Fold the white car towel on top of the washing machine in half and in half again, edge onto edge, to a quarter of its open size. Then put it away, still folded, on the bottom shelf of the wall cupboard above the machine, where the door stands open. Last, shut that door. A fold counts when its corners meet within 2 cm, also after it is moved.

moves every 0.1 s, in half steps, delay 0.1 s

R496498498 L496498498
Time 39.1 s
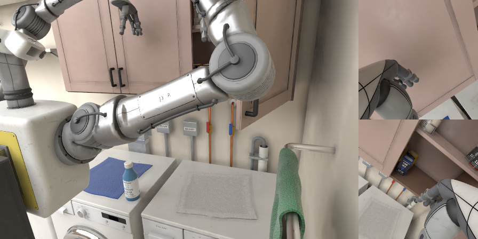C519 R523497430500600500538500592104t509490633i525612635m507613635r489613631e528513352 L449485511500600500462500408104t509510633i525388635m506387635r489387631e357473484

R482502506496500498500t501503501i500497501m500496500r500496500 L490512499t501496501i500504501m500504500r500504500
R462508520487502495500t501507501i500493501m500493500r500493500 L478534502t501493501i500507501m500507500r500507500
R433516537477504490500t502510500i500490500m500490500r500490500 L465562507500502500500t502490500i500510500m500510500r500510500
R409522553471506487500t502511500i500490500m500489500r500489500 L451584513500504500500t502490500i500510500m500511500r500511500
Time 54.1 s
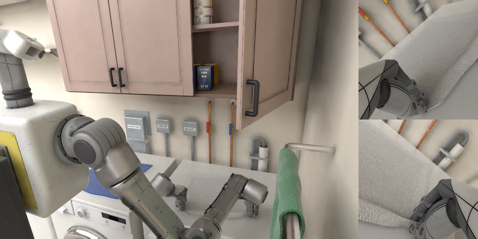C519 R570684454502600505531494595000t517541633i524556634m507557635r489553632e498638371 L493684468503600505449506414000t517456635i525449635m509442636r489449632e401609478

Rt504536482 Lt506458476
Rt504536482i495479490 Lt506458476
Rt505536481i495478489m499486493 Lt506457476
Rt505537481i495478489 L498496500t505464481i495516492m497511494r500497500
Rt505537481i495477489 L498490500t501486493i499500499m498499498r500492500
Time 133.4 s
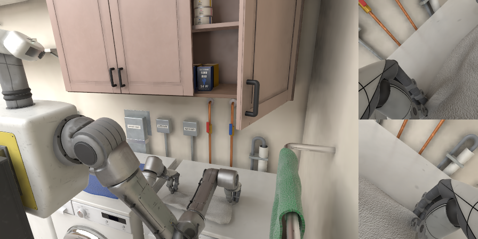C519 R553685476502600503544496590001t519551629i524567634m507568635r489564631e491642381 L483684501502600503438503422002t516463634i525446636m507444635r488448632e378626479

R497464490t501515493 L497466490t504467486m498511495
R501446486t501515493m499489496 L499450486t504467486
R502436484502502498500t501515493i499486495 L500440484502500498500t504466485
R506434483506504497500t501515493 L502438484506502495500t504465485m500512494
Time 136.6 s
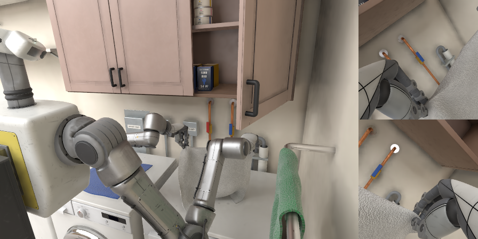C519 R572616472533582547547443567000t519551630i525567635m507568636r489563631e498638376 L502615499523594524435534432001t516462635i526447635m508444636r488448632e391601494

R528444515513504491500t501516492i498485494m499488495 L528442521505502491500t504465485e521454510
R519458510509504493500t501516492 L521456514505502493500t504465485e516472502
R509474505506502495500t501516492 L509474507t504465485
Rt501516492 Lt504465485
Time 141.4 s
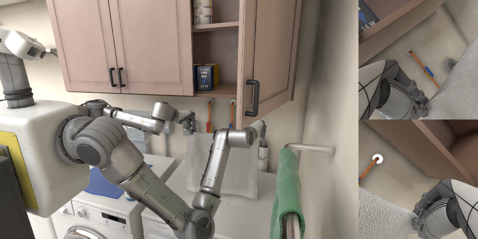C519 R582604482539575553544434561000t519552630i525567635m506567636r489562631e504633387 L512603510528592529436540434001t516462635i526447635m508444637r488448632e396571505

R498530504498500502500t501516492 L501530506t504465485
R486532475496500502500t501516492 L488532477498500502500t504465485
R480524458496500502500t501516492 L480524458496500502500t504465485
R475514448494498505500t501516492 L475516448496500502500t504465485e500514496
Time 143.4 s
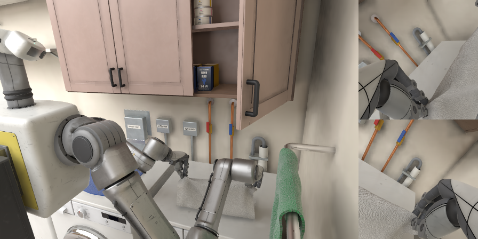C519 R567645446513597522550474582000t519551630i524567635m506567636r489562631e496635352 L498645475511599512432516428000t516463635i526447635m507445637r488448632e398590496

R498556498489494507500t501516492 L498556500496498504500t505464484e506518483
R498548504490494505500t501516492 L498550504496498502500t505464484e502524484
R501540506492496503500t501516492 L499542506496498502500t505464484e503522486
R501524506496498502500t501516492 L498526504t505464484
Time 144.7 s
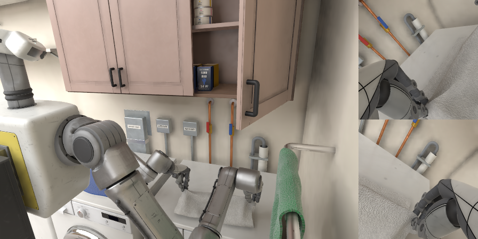C519 R567661446506599512548486587000t519551630i524567635m506567636r489562631e497634354 L498661475507599508433511427000t516463635i526447635m507445637r488448632e399594492

Rt501516492 Lt505464484
R501502506498498500500t501516492 L498502502500498500500t505464484
R506510522498496500500t501516492 L499510514498496500500t505464484
R514520539498492500500t501516492 L500518524498496500500t505464484
R517526553498490502500t501516492 L501522532498494500500t505464484
R520528556496488502500t501516492 L503524534500494502500t505464484
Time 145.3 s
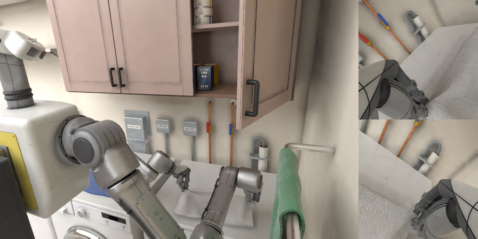C519 R569664450506599511545488588000t519551630i524567635m506567636r489562631e500634357 L498663477507600507434510425000t516463635i526447635m507445637r488448632e398595492

R519530554496488500500t501516492 L503526534500492502500t505464484
R519534550496490500500t501516492 L503532536498494502500t505464484e507508487
R519540546496494500500t501516492 L504538538t505464484e507510485
R516540541494498503500t501516492 L504542540496500502500t505464484e506512483
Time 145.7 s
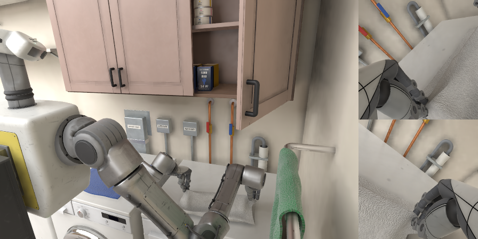C519 R573671462503600508538491592000t519551630i524567635m506567636r489562631e506632368 L500669485505600506438508422000t516463635i526447635m507445637r488448632e399597490

R513538533494500501500t501516492 L503540534496500502500t505464484e506514481
R510528521496502500500t501516492 L501530526t505464484e507510485
R507512509t501516492 L497514514t505464484
Rt501516492 Lt505464484
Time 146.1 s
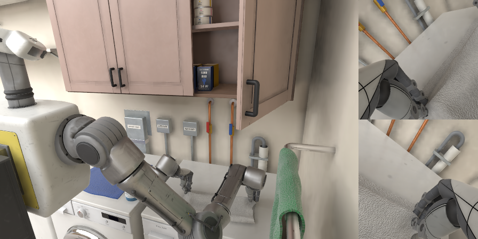C519 R576680469501600504537496593000t519551630i524567635m506567636r489562631e508631378 L501678491504600504438505422001t516463635i526447635m507445637r488448632e400599487

R500496496500500498500t501516492 Lt505464484
Rt501516492 Lt505464484
R502496496t501516492 Lt505464484
R502498496t501516492 L494500501t505464484
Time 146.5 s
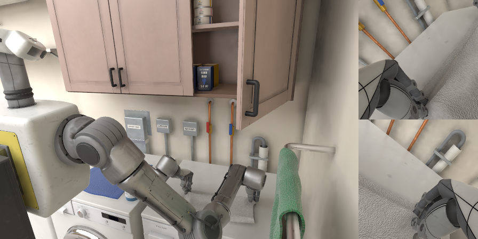C519 R576680469502600504537496593000t519551630i524567635m506567636r489562631e508631379 L501678492504600504438506422001t516463635i526447635m507445637r488448632e400599487

R500504498500500500500t501516492 L496510500498496502500t505464484
R498514500498500500500t501516492 L496520500498494502500t505464484
R498518500498498500500t501516492 L498524500498492502500t505464484
R498518500498498500500t501516492 L498522502500494502500t505464484
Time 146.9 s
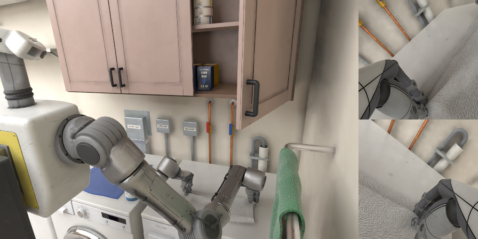C519 R576682470501600503536496593000t519551630i524567635m506567636r489562631e508631380 L502681492503600503440504420000t516463635i526447635m507445637r488448632e401601485

Rt501516492 L498512500t505464484
Rt501516492 Lt505464484
Rt501516492 Lt505464484
R498506498t501516492 L496504500t505464484
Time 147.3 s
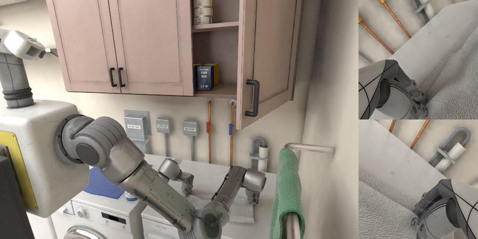C519 R576683470501600503535497594000t519551630i524567635m505567636r489562631e508630381 L502683492503600503442504419000t516463635i526447635m507445637r488448632e402602482

Rt501516492 Lt505464484
R498504500t500509496i499490496m501493497r500504501 Lt503473489i496511495m499506496r500495500
R500504502t497489502i500502499m501504499r500512501 L496502502t500494496i500492500m500489499r500481502
R501506506t495472504i500512501m501513500r500517500 L498502504t498513499i501479501m500481499r500471502
R503504506t494468505i500514501m500514500r500513500 L499502506t497519500i500477500m500478499r501480499
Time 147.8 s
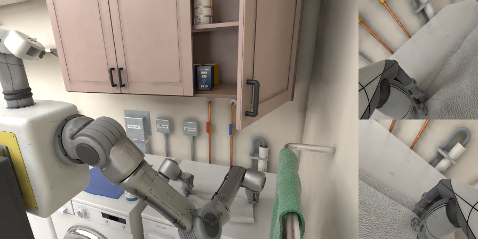C519 R576684471501600503535497594004t519548630i525568634m506569635r489569632e508630382 L502683493502600503442504419003t517460634i525441636m507440636r488437633e402602482

R501500506t495469503i500513501r500510500 L500500504t496523501i499476499m499478500
R500502504t496474501i500506500 L500500502t497519500i498480498m499482500r500495498
R500504504t497479500i500501500 L500500500500500500500t498515499i498486497m499488499
R500504504t497484500 L500500500t498511499i499494499m500499500
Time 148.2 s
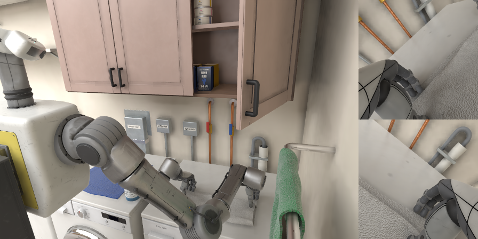C519 R577683473501600503535497594047t513519633i525582635m506582635r489581632e509630384 L502683494502600503442504419049t514480634i524415634m506415635r489421632e402602482

R500502504 L500500500t499507500i501504501m501505501
R499502506t499494501 L500500500t499504501i501508502m501506501
R501502506t500498501 L500498502t500502501m500504500
R501502506t500501501 L500498504t500500501
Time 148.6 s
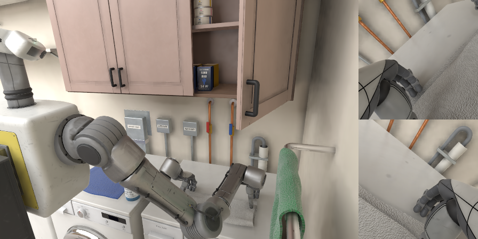C519 R577683475501600502536497593057t512509634i525582635m506582635r489582632e510629386 L503683494502600503442503419052t513486633i525417635m507418635r488418632e403602481

R501502506t501505501 L500500504t500498501
R501502506t501508501 L500500504t501496501
R501502508t502510500 L500500504t501495500
R501502508t502511500 L500500504t501494500
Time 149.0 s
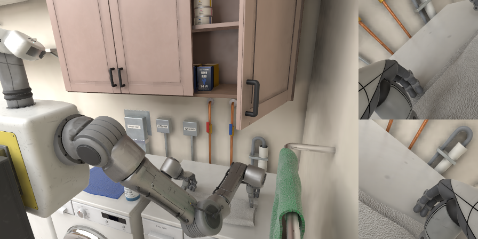C519 R578683476501600502536498593055t512510635i525582635m506582635r489582632e510628388 L504683495502600503442503419050t513485634i524419635m506419635r488418632e404602481

Rt502511499 Lt501494500
R498502502t502510500 L498500502t501495500
Rt501508499 Lt500497500r500501500
Rt501506500 Lt501490499i500505500m500503500r500504500
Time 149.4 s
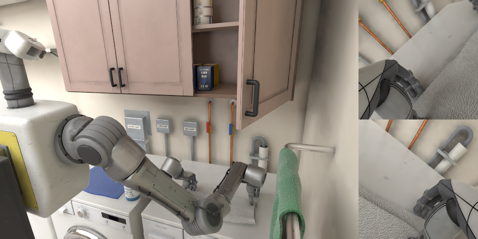C519 R579683477501600502535498594046t513520634i525582635m506582635r489582632e510628389 L504683496502600503442503419046t513481634i524419635m506419635r488418632e404602480

Lt501482497i500510499m500505499r500506500
Lt501482496i500510498m500505499r500506500
Rt500502500 Lt500490498i500506499m500505499r500506500
Rt500501500 Lt499496500i500504500m500504500r500505500
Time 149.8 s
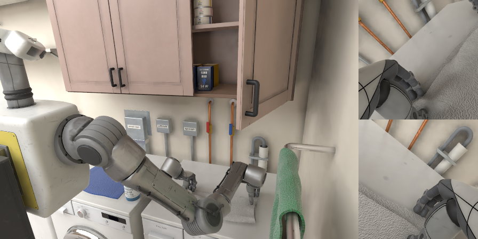C519 R579683477501600502535497594043t514522634i525582635m506582635r489582632e510628389 L504683496502600503442503419023t516465632i525429634m506424634r488425632e404602480

Lt499499500r500504500
Lt499497500i500503500m500503500r500504500
Rt500500499 Lt499496499i500504499m500504500r500504500
Rt500499500 Lt499499500i500502499m500503500
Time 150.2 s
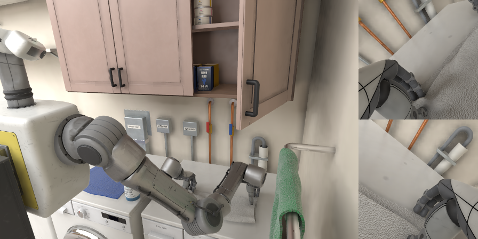C519 R579683477501600502535497594043t514522634i525582635m506582635r489582632e510628389 L504683496502600503442504419018t516464632i525431634m506428634r489430632e404602480

Lt499502501i500501500r500503500
Rt500499500 Lt499504501i500499501
Rt500499500 Lt499504501i500498501r500502500
Rt500498500 Lm500500501
Lt499503501
Rt500498501 Lt499503501
Lr500501500
Rt499497501 Lt499503501
Rt500501500i500496500m500496500r500496500 Lt500498500i500502500m500502499
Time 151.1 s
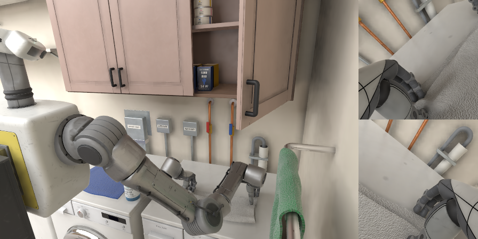C519 R579683477501600503535497594044t514521634i525582635m506582635r489582632e510628389 L504683496502600503442504419020t516467633i525431635m506430635r489435632e404602480

R495502492t501504500i500495500m500495500r500494500 Lt500490498i499507499m500504499
R493502491i500495500m500495500 L496500496t501482494i499511497m500506498
R493502491i500495500m500495500r500494500 Lt501481494i499511497m500506498r500501500
R493502493t500503500i500495500m500495500r500494500 L496500496t501485495i499508497m500506498r500502500
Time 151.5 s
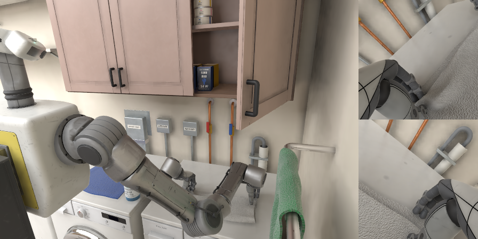C519 R578683476501600503535497594035t514525634i525577635m506577635r489576632e510628388 L504683495502600503442504419007t517458631i524437634m506432635r489435632e404602480

R493502493i500495500m500495500r500494500 L496498496t500489496m500506498r500502500
R493502491t500502501i500495500m500495500r500494500 Lt500489496i499509497m500506498r500502500
R493500491t500502501i500495500m500495500r500494500 Lt500489496m500506498r500502500
R493500491t500502501i500495500m500495500r500494500 L496498498t500489496m500506498
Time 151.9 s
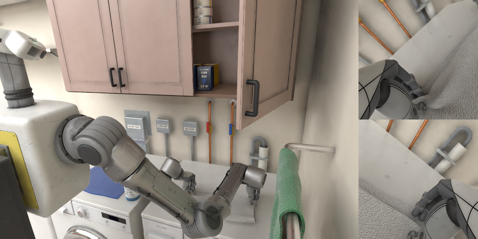C519 R578683475501600503535497594025t515529634i525570636m506571635r489569632e510629387 L504683495502600503442504419004t518456631i524437634m506434634r488438632e403602481

R493502491t501503500i500494500m500495500r500494499 Lt500488496i499510497m500506498
R493502491t501504500i500494500m500495500r500494499 L496500498t500488496m500506498r500502500
R493502491t501503500i500494500m500495500r500494500 Lt500488496
R493502491t500503501i500494500m500495500 Lt500487495i499511496m500507498
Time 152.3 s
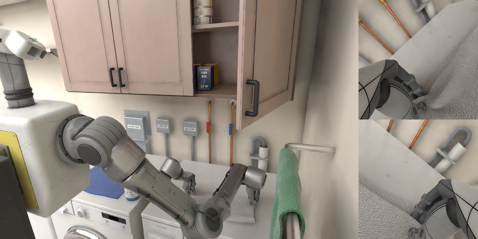C519 R578683474501600503535497594013t516535634i525564636m506565635r489561631e510629385 L504683495502600503442504419004t518456631i524437635m507435635r488439632e403602481

R493502491t500503501i500494500m500495500r500495500 Lt501487495r500502499
R493502493t500503501i500493500m500494500r500494500 Lt501487495
R493502495t501505500i500492499m500494499r500494500 Lt501486495i498512496m499507497
Rt501506500i500491498m500494499r500495500 Lt501486494
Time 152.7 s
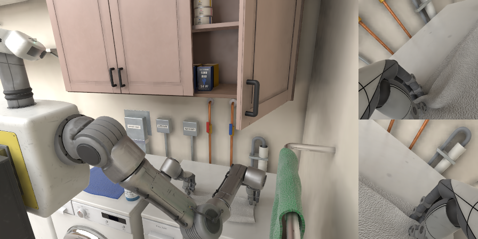C519 R577683473501600503535497594005t516538635i525559637m506560636r489555632e509629384 L503683495502600503442504419003t518456632i525437635m507436635r488440632e403602481

Rm500494499 Lt501486494r500502500
Rt501503499i499496499m500494500 Lt501486494m500507497
Rt501506498i498495498m500498499 Lt501486494
Rt502515495i497490496m500496497 Lt501486494
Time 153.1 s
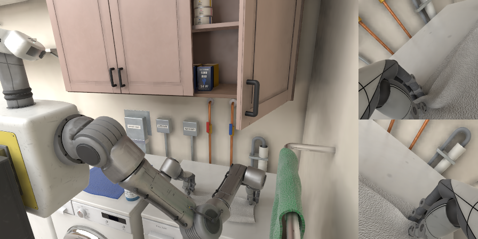C519 R577683473501600503535497593002t516538636i527556636m506555637r489551632e509629384 L503683495502600503442504419003t518456632i524437635m506436635r488440632e403602481

Rt503524492i496486494m500495496 Lt501485494
Rt504530489i495485493m500493496 Lt501485494
Rt504530489 Lt501485494
Rt504529489 Lt501485494m499507497
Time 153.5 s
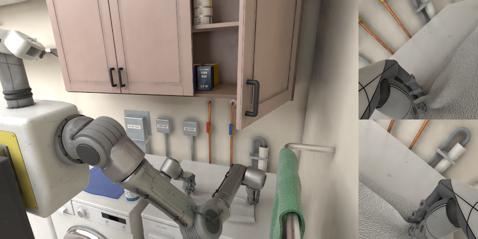C519 R577683473501600503535497593000t516538635i528552635m507554635r489551631e509629384 L503683495502600503442504419003t518456632i524437635m507436635r488440632e403602481

Rt504529489i493489495 Lt501485494
Rt503529489i494488495 Lt501485494
Rt503528489i495487494 Lt501485494m500507497
Rt503528489 Lt501485494
Rt503528489 Lt501485494
